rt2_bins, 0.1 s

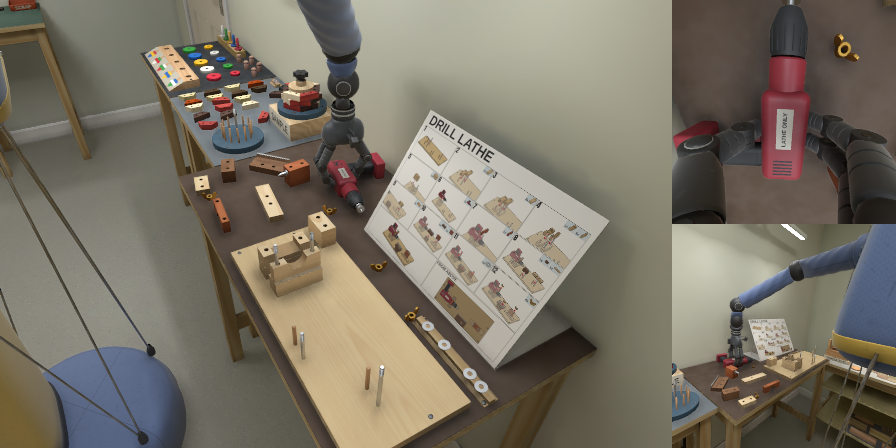R 841 -181 40, 0 0 -100, -97 25 0, 49, tips 0 -36 176, 15 35 178, -15 36 178. Base. Camera 244 -1098 749, 41 66 -63, 85 -53 0

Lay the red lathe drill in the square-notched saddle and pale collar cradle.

0 128 128 132 128 128 128 197 128 128 128 128 128 128 128 128 128 128 128 128
